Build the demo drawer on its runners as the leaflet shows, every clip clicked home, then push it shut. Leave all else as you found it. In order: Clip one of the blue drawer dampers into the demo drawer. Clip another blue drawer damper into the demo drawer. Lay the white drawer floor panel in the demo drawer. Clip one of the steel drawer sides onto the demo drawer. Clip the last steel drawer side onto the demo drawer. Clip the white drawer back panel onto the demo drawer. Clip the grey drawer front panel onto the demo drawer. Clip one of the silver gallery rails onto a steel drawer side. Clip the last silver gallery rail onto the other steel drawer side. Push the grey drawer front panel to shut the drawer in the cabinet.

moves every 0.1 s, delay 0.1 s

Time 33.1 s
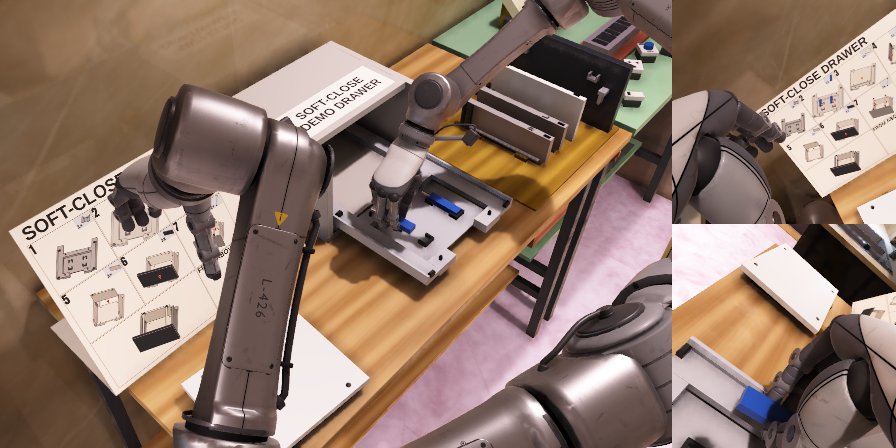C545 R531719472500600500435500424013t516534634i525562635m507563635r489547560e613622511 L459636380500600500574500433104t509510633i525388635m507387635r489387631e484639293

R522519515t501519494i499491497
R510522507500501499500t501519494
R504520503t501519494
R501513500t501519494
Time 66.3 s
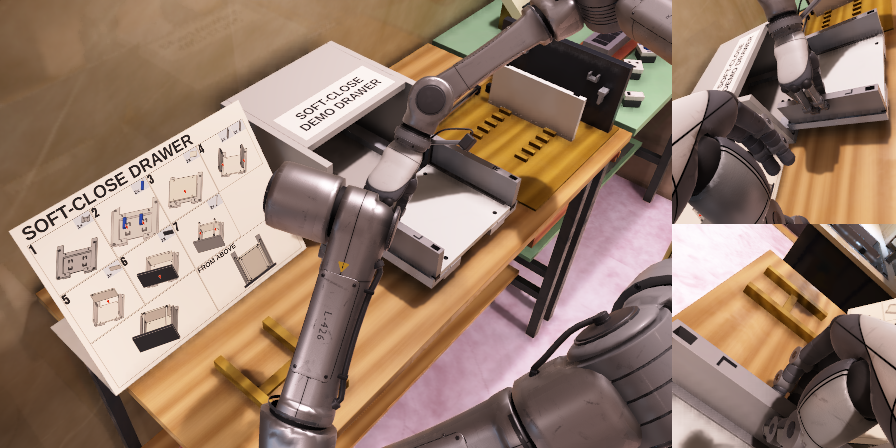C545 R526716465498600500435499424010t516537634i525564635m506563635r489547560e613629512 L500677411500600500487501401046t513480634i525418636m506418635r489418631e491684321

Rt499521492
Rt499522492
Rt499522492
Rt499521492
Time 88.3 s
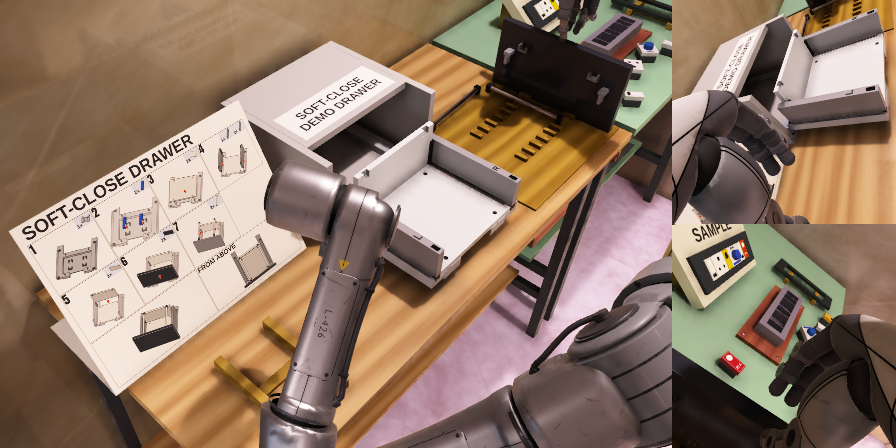C545 R631695593500600500567500574029t515528634i526573635m507573635r489544571e665606514 L501677411500600500487500401046t513480634i525418636m506418635r489418631e491684321

R500519499t501505500i500496500
R501511499t501504500i500495500m500495500
R500503498t501504500i500495500m500495500
Rt501504500i500495500m500495500
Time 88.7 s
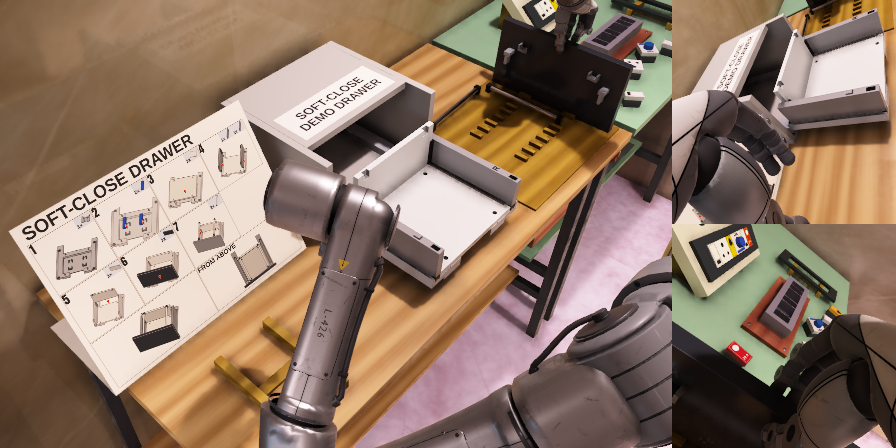C545 R631702593500600499568500574019t516533634i526568635m507568635r489544571e663609515 L500677412500600500487500401046t513480634i525418636m506418635r489418631e491684321

Rt500499500i499495500m499500500
Rt501510497i499496499m499496498r500500499
Rt502522492i498492496m499491495r500500497
Rt503531488i498488495m500487494
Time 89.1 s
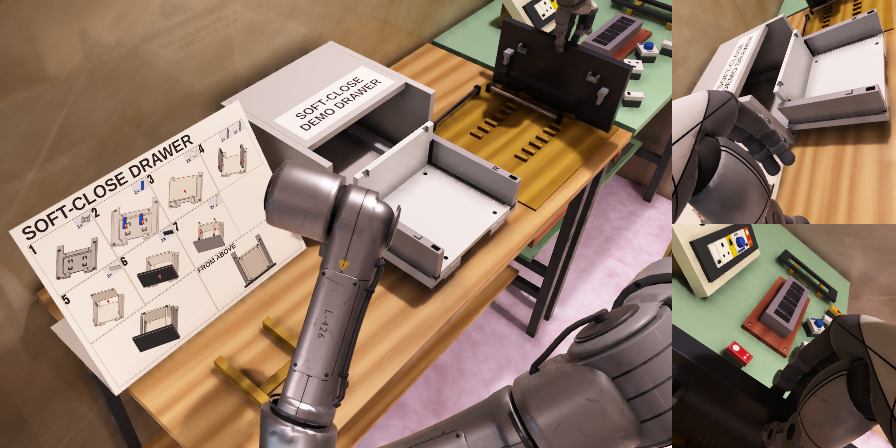C545 R631702593500600499567500574014t516535634i526565636m506565635r489544570e663609515 L500677411500600500487500401046t513480634i525418636m506418635r489418631e491684321

Rt503528489i498487495r500500497
Rt503527489i498486495m499487494r500500497
Rt503527489r500500497
R500497498t503527489m499486494r500501497
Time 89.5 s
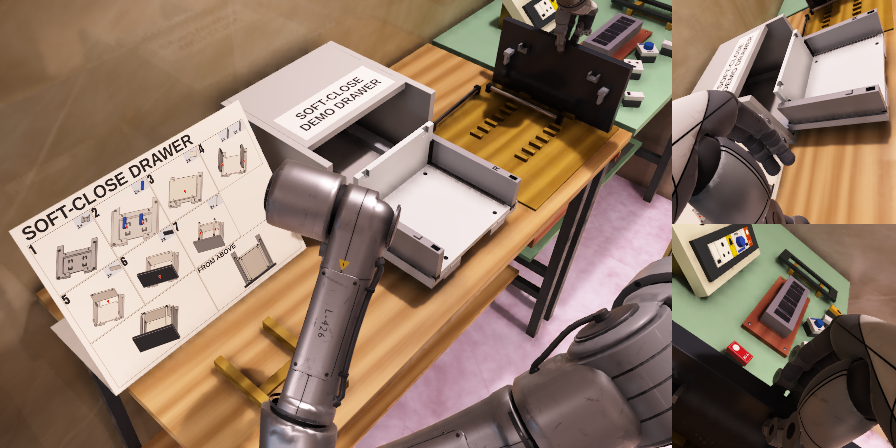C545 R631702593500600499567500574012t516537634i526565635m507565635r489544567e663609515 L500677412500600500487500401046t513480634i525418636m506418635r489418631e491684321

Rt503527489r500501497
R500497498t503527489r500501497
Rt503527489r500501497
Rt503527489
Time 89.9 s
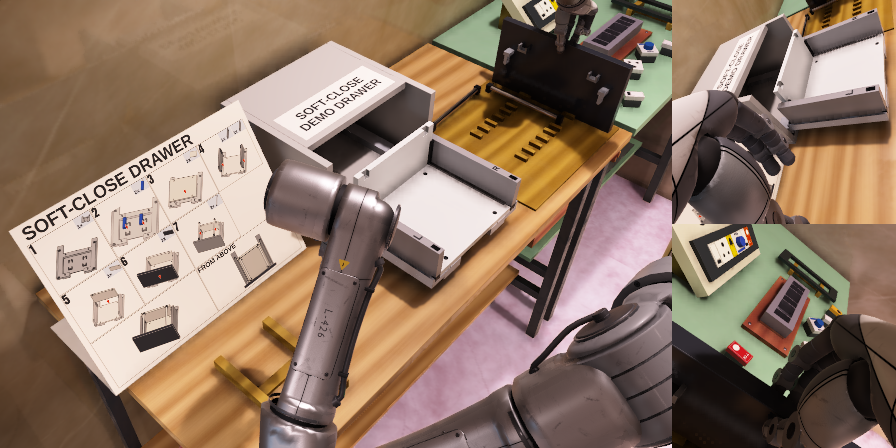C545 R631702593500600499567500574012t516537634i526565635m507565635r489545563e663609515 L500677412500600500487500401046t513480634i525418636m506418635r489418631e491684321

Rt503527489r500501498
R500493498t503527489
R500485498t503527489e497493499
R500476494501501501500t503527489
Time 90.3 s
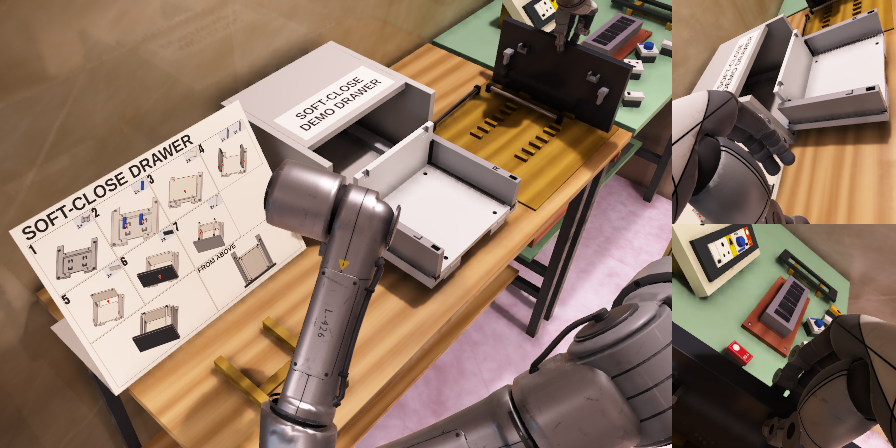C545 R631701593500600499567500574012t516537634i526565635m507565635r489546560e663609515 L500677412500600500487500401046t513480634i525418636m506418635r489418631e491684320

R499469487501503501500t503527489
R498472472500507500500t503527489
R497480456500511500500t503527488
R496490445499514499500t503527488i497487495
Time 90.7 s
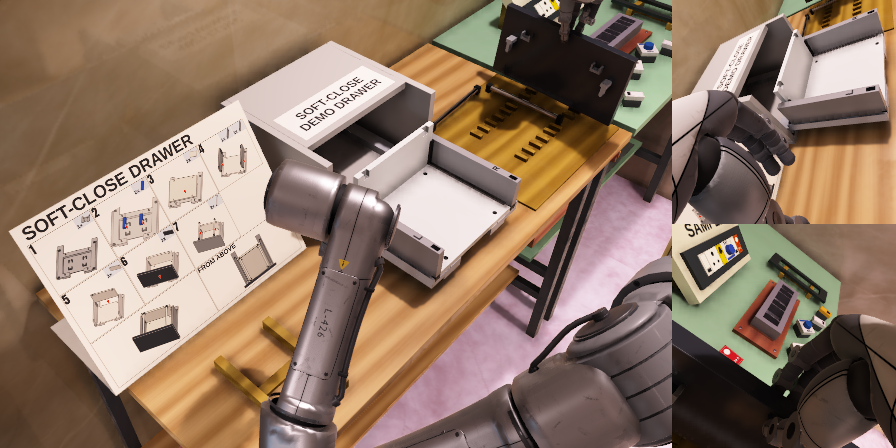C545 R630692588499600500571500571012t516536634i526565635m507565635r489546560e667602513 L500677412500600500487500401046t513480634i525418636m506418635r489418631e491684320

R495494440499515500500t503527489
R495496440499516500500t502527489
R496496439499517500500t502527489
R496496439499517499500t502527489e497494499
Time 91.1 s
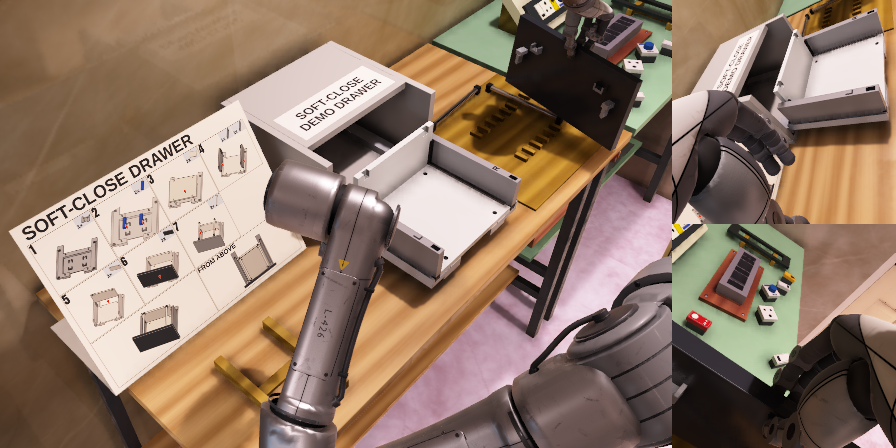C545 R628690566499600501583500555012t516537634i526565635m507565635r489546560e672597510 L500677412500600500487500401046t513480634i525418636m506418635r489418631e491684321

R496496439499516499500t502527489e495494499
R495496439499516499500t502527489e494496500
R494496439498517500500t502527489e492498501
R491496439498517500500t502527489
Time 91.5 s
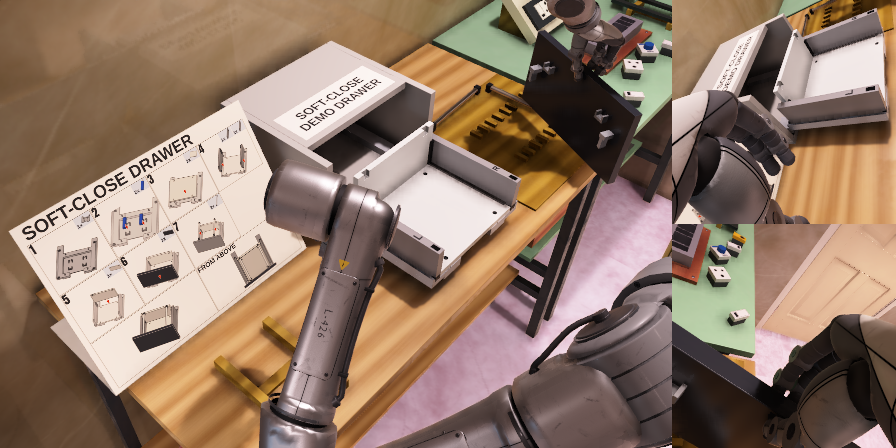C545 R627689542500600501594500535012t516537634i526565635m507565635r489546560e672595509 L500677412500600500487500401046t513480634i525418636m506418635r489418631e491684321

R488496440498518500500t502527489
R484496441499518500500t502527489
R480497442499519500500t502527489
R476496443499520499500t502527489e467500506
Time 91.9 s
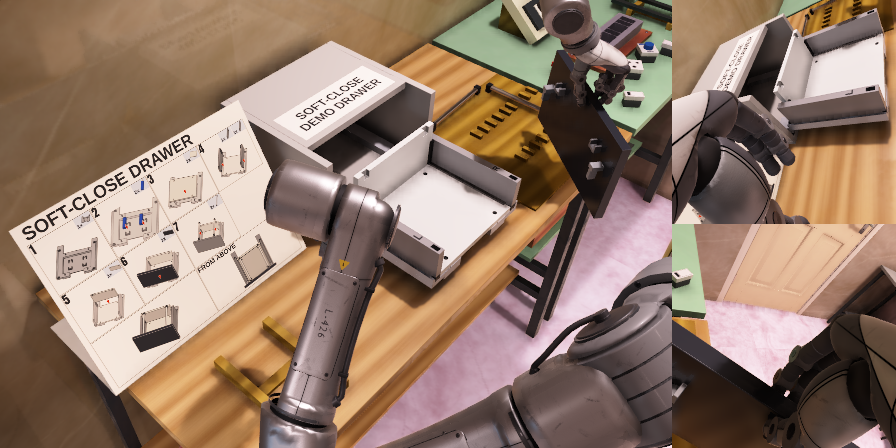C545 R621688516499600501600501508012t516537634i526565635m507565635r489546560e665595511 L500677412500600500487500401046t513480634i525418636m506418635r489418631e491684321

R473496446498520500500t502527489e463498504
R470496448498520500500t502527489
R467496450499520500500t502527489
R464496451499520500500t502527489
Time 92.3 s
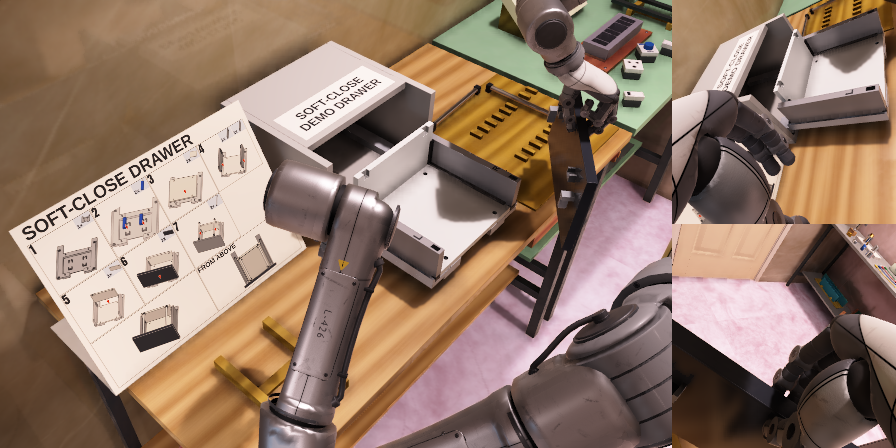C545 R611688497500600501599500484012t516537634i526565635m507565635r489546560e655594512 L500677412500600500487500401046t513480634i525418636m506418635r489418631e491684321

R461496453499520501500t502527489
R460496455498521501500t502527489e460503498
R459496456498521501500t502527489m499486493
R459497457499520501500t502527489
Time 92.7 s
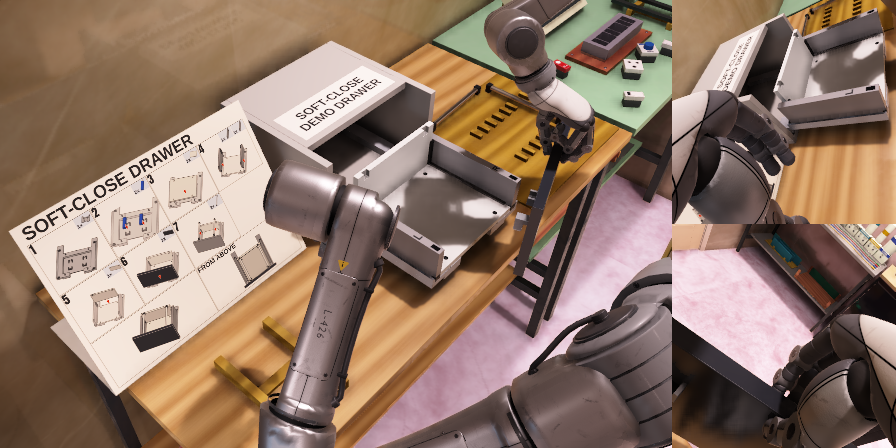C545 R596687479500600501590500457012t516537634i526565635m507565635r489546560e638596512 L500677411500600500487500401046t513480634i525418636m506418635r489418631e491684321

R459498459499519501500t502527489
R461499470499516501500t502527489
R464502487499512501500t502527489
R471504501499507501500t502527489
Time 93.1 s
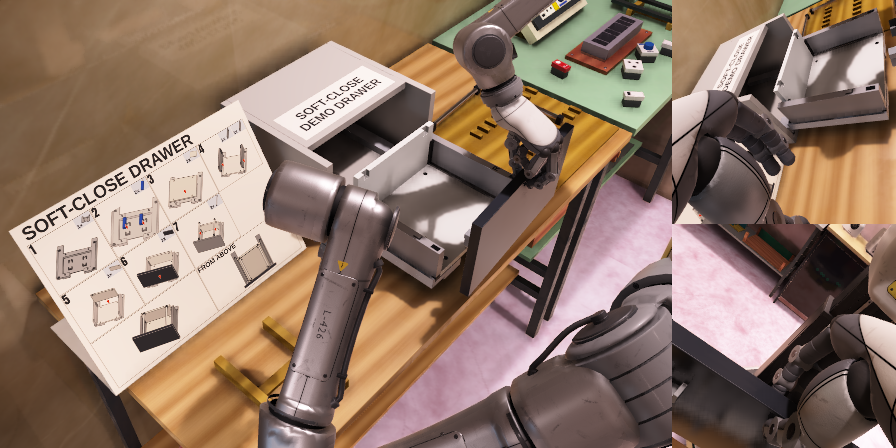C545 R579687464501600500576500435012t516537634i526565635m507565635r489546560e624598510 L500677411500600500487500401046t513480634i525418636m506418635r489418631e491684321

R480505508t502527489
R489503508t502527489
Rt502527489
R500498500t502527489
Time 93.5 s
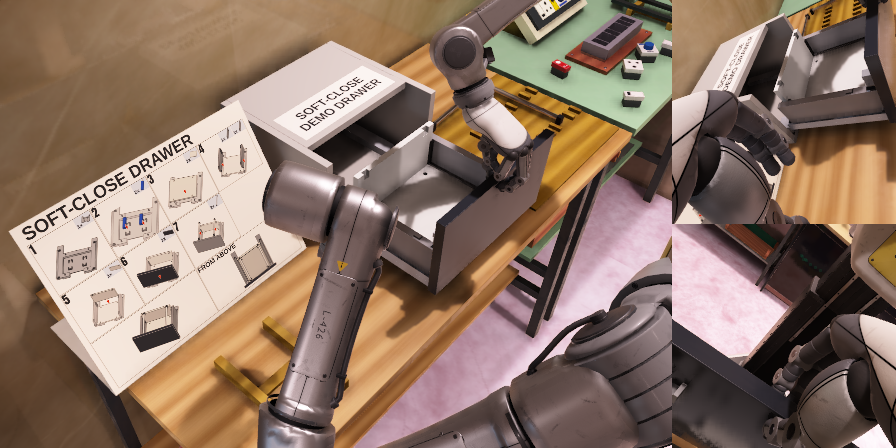C545 R570689466500600499572499431012t516537634i526565635m507565635r489546560e618601509 L500677411500600500487500401046t513480634i525418636m506418635r489418631e491684321

Rt502527489
Rt502527489
Rt502527489
Rt502527489
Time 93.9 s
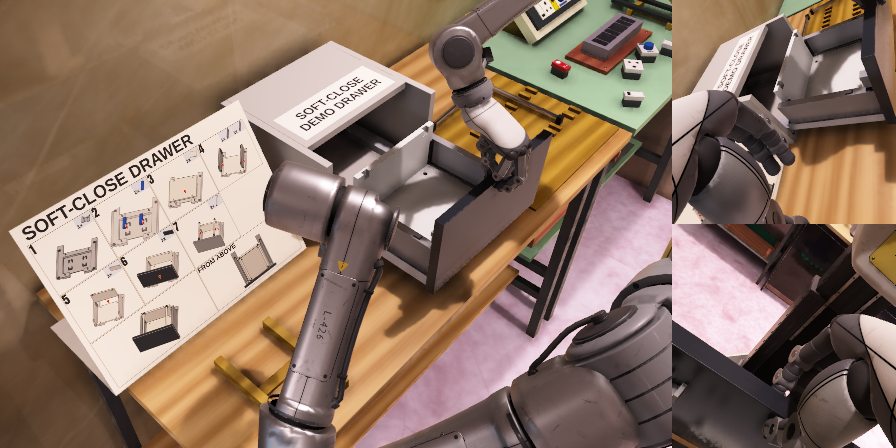C545 R570689466500600499572500431012t516537634i526565635m507565635r489546560e618601509 L500677411500600500487500401046t513480634i525418636m506418635r489418631e491684321

R502499500t502527489
R502499500t502527489
Rt502527489
Rt502527489
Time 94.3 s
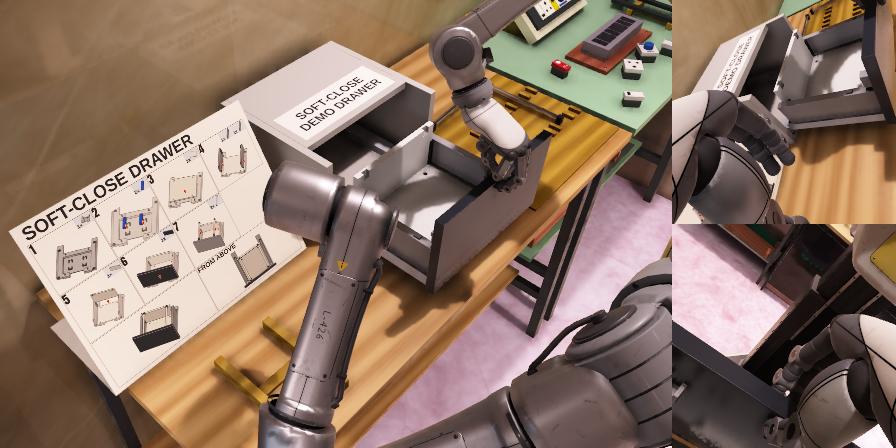C545 R570690466500600499572500431012t516537634i526565635m507565635r489546560e618601509 L500677411500600500487500401046t513480634i525418636m506418635r489418631e491684321

Rt502527489
Rt502527489
R501499501t502527489
R501500502499499501500t502527489e499501500
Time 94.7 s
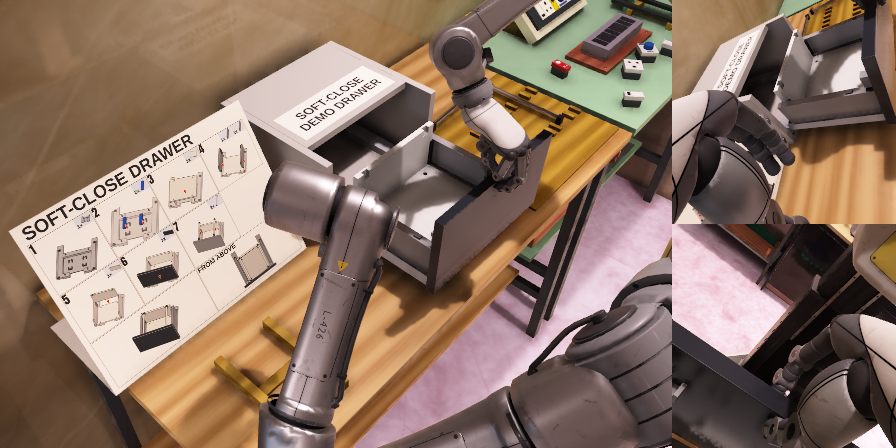C545 R570690466500600499572500431012t516537634i526565635m507565635r489546560e618601509 L500677411500600500487500401046t513480634i525418636m506418635r489418631e491684321

R501502502499498501500t502527489e498502500
R501502502499498501500t502527489e497504500
R501503501t502527489e497504500
R501503500t502527489e497504500
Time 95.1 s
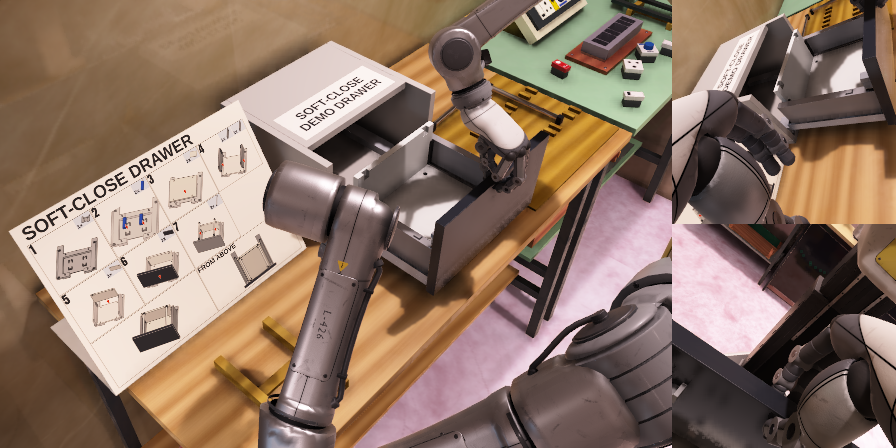C545 R569691467499600498574499432012t516537634i526565635m507565635r489546560e618602510 L500677411500600500487500401046t513480634i525418636m506418635r489418631e491684320

R501503499t502527489e497504500
R501502499t502527489e497504500
R502501500t501527489e498504500
Rt501527489e499502500
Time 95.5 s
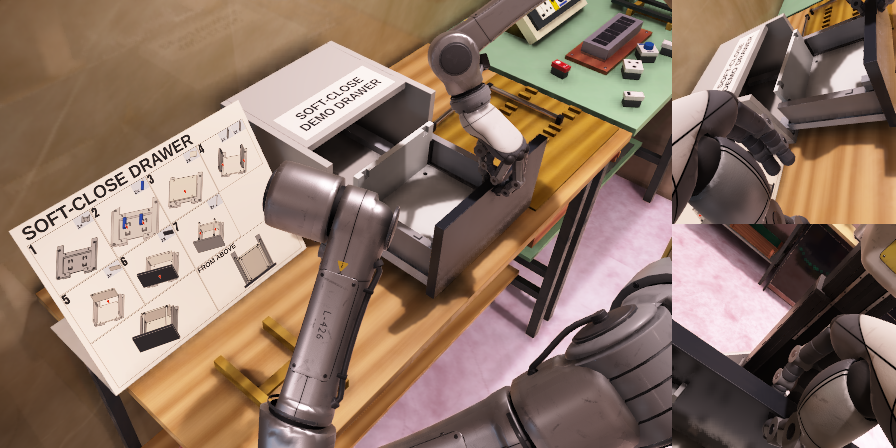C545 R569694467499600498574499433012t516537634i526565635m507565635r489546560e617604510 L500677411500600500487500401046t513480634i525418636m506418635r489418631e491684321

Rt501527489
R501497499t501527489
Rt501527489
Rt501527489
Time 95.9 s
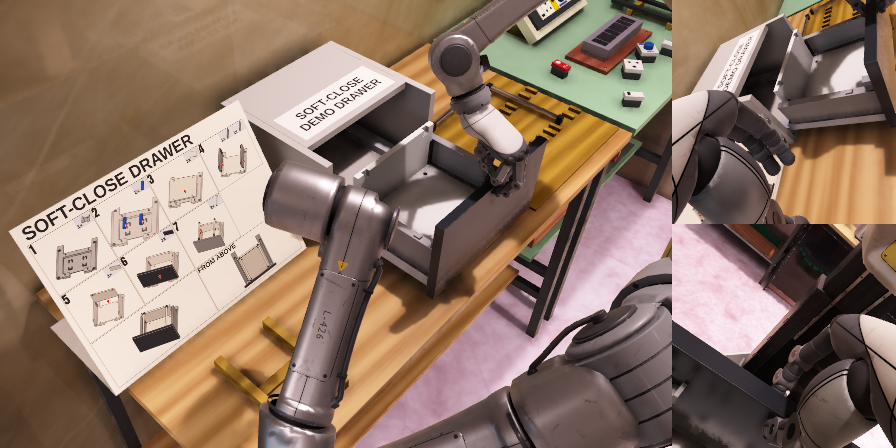C545 R570694467499600498574499432012t516537634i526565635m507565635r489546560e617604510 L500677411500600500487500401046t513480634i525418636m506418635r489418631e491684321

R501499499t502528488m498485492
R501503499t502529488i498486495
R501506499501500500500t502529488
R501507500t502529488m500485493
R501507499t502529488
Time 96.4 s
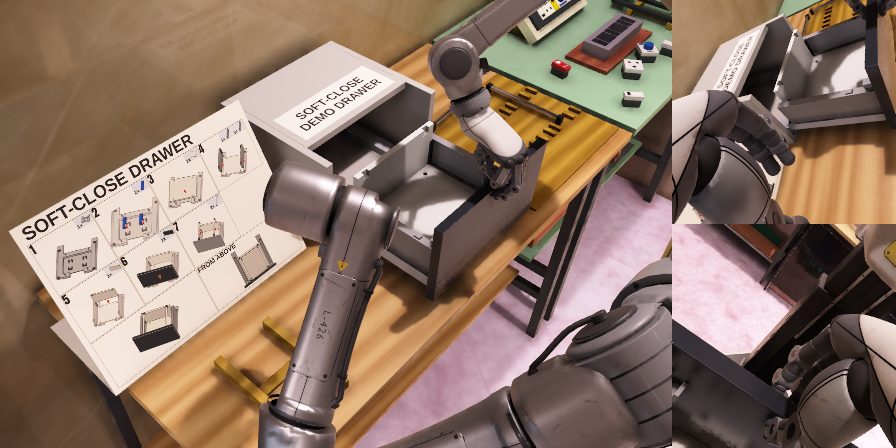C545 R570696467499600498574500433012t516537634i526565635m505565635r489546560e617605510 L500677411500600500487500401046t513480634i525418636m506418635r489418631e491684321

R501506499t502529488
R501505499t501529488
R501508500t501529488
R500509501t501529488
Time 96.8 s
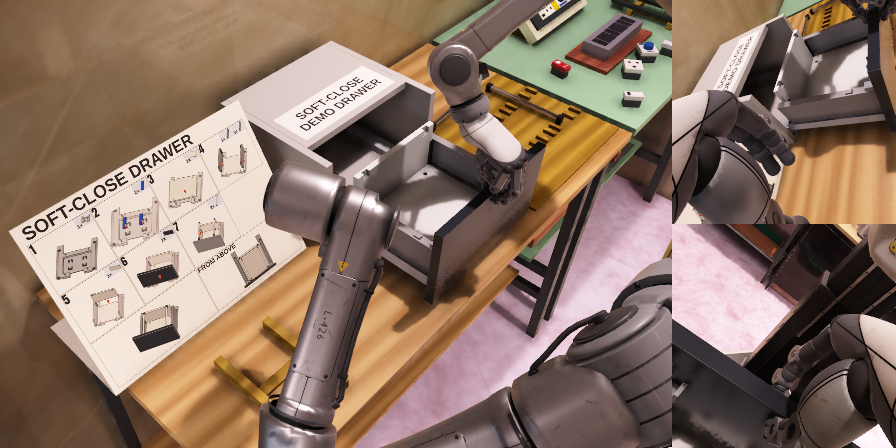C545 R570698467499600499574500433012t516537634i527565635m506565635r489546560e616606510 L500677411500600501487501401046t513480634i525418636m506418635r489418631e491684321

Rt501529488
Rt503530487i496486494m500486493
Rt503530487
Rt503530487
Rt502518494i499491498m500491497
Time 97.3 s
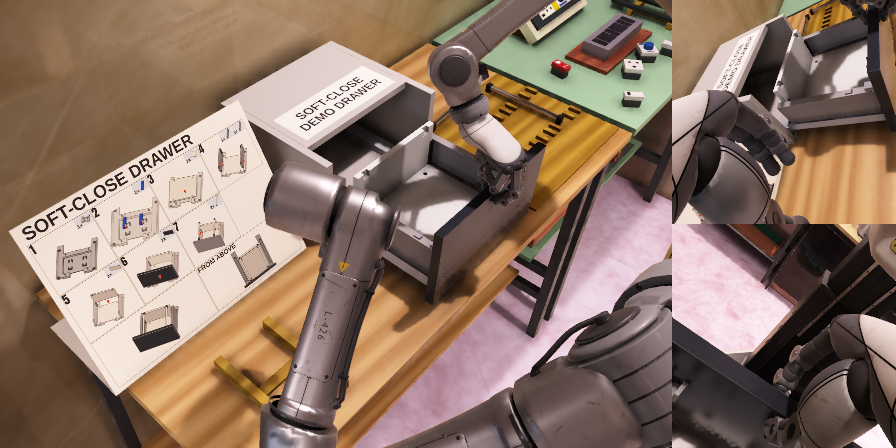C545 R570698467499600499574500433012t516537633i525565635m506565634r489546560e616606510 L500677411500600501487501401046t513480634i525418636m506418635r489418631e491684321

R501503500t500503500i500498500m500498500
R501500500t500499500i501500500m499500500
Rt500499500m499500500
Ri500500499m500500499
Rt500499500i499500500m500500499
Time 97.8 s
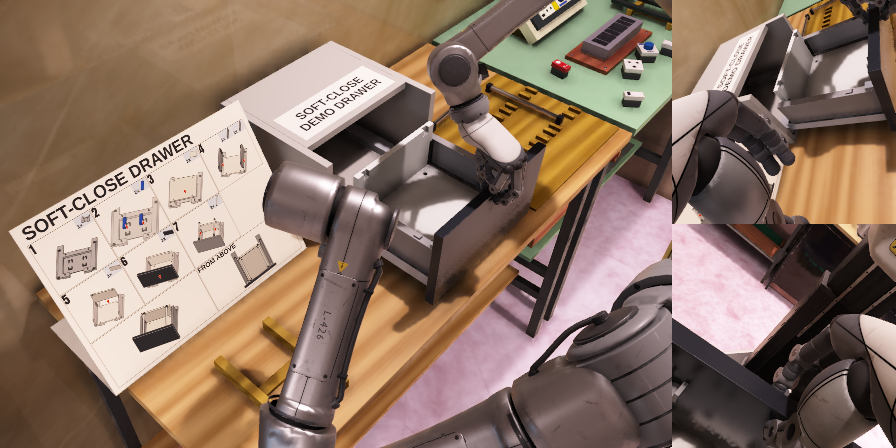C545 R570698467499600499574500433016t516535634i526567635m506567635r489546560e616606510 L500677411500600500487500401046t513480634i525418636m506418635r489418631e491684321

Rt499496500i499504500m500503500
Rm500504500
hold
Rt500498500m500501500r500498505
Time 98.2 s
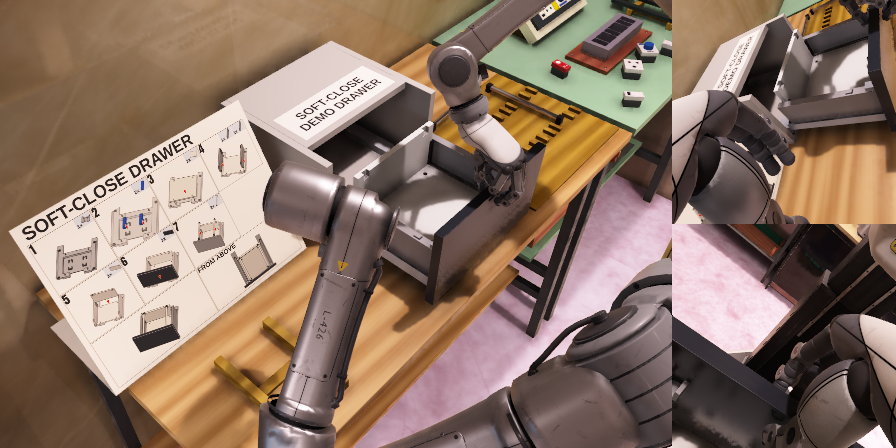C545 R569698467499600499574500433023t515532634i525571635m506570634r489546560e616606510 L500677411500600500487500401046t513480634i525418636m506418635r489418631e491684321

Rm500500501r500497507
Rm501500501r500498508
R501496499r500499506
R501487500r500500505
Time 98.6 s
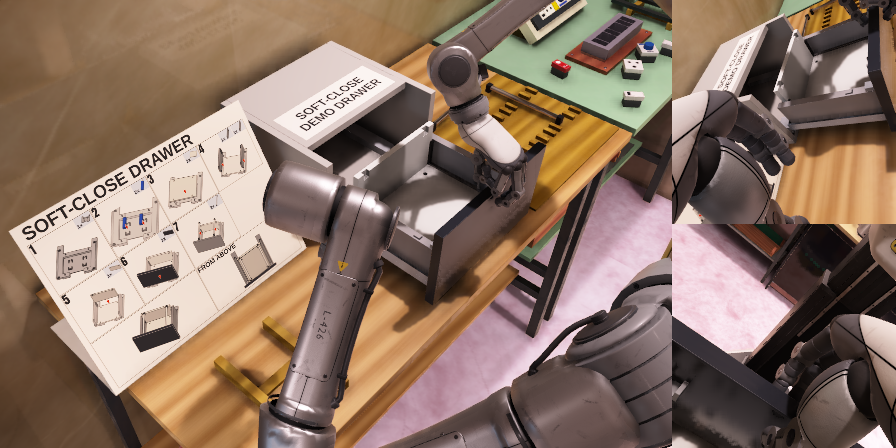C545 R570698467499600499574500433025t515530634i525571635m507571635r489543568e616606510 L500677411500600500487500401046t513480634i525418636m506418635r489418631e491684321

R501477501e503485497
R502468505500498500500r500500501
R504467514500495499500
R506475528500491500500
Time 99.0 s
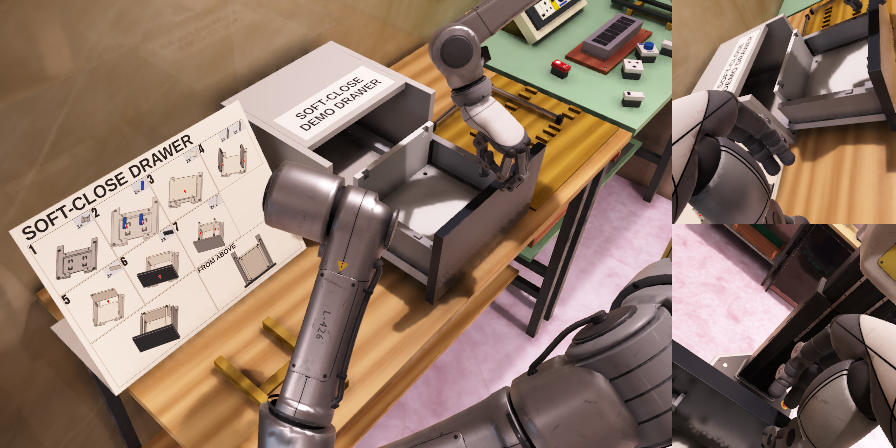C545 R570688469499600499575500434025t515530634i525571635m507571635r489543571e618601509 L500677411500600500487500401046t513480634i525418636m506418635r489418631e491684321

R507488540500488500500
R508502549501485500500
R509512553501484499500
R509517554501483499500
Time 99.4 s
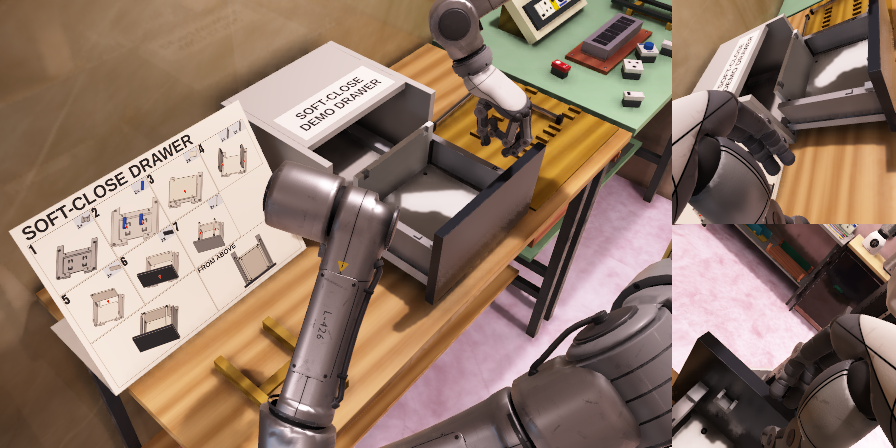C545 R572685485499600498586500448025t515530634i525571635m507571635r489543571e623598510 L500677411500600500487500401046t513480634i525418636m506418635r489418631e491684321

R509517553501483499500e497509502
R509517553502483500500e497507501
R510517553502483500500
R512517553502482500500
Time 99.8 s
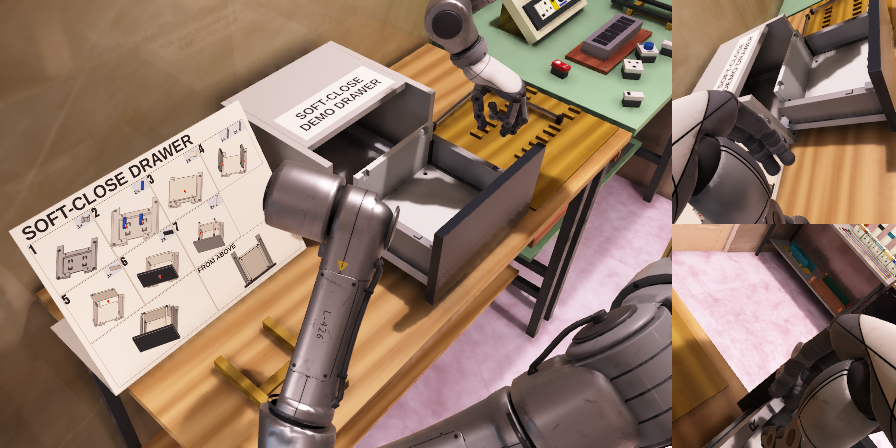C545 R575692507499600498595500470025t515530634i525571635m507571635r489543571e624602511 L500677411500600500487500401046t513480634i525418636m506418635r489418631e491684321

R513517553501482500500
R515518552501482500500
R517519551502482500500
R520518551502481500500
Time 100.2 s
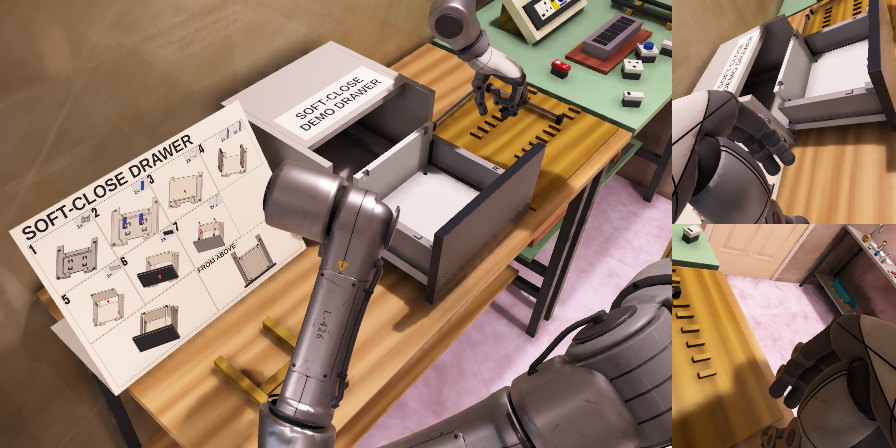C545 R581700531500600498600500497025t515530634i525571635m507571635r489543571e626607513 L500677411500600500487500401046t513480634i525418636m506418635r489418631e491684321

R522519549502480500500e506508503
R524519548502480500500e508507503
R526519547502480501500
R529519546501480500500
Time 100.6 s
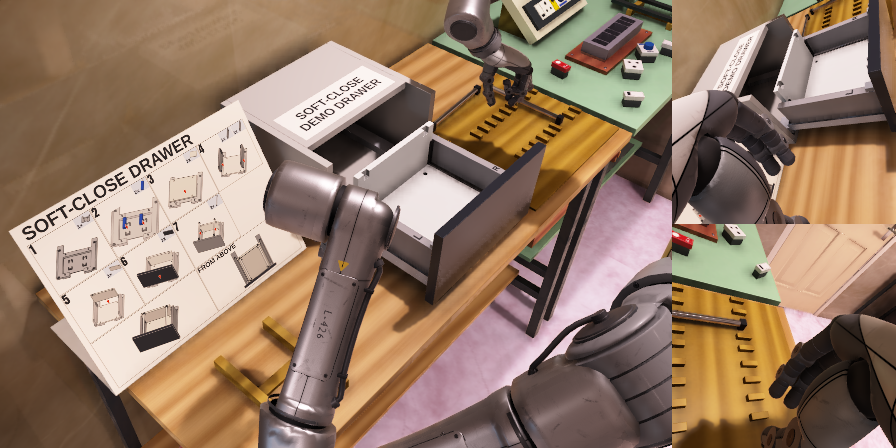C545 R589707549500600499598500521025t515530634i525571635m507571635r489543571e628609514 L500677411500600500487500401046t513480634i525418636m506418635r489418631e491684321

R531519544501480500500
R532519543501480500500
R533519543502480501500
R534520542502480501500
